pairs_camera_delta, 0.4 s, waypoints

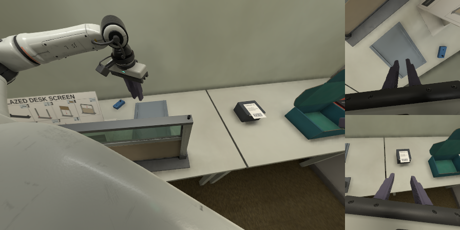R 450 21 274, 6 -2 100, 100 8 -6, 49. L -160 -85 529, -2 53 85, -93 -31 18, 21. Base. Head 28 50. Camera 583, 0 -64 -77

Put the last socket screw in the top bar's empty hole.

R: position x=+0 y=+0 z=+0 | L: position x=-86 y=-18 z=+100 rotation rx=+3.8 ry=-15.4 rz=-20.0 | base forward=+0 left=+0 turn_left=+0.0 | head pan=-0.1 tilt=+0.0
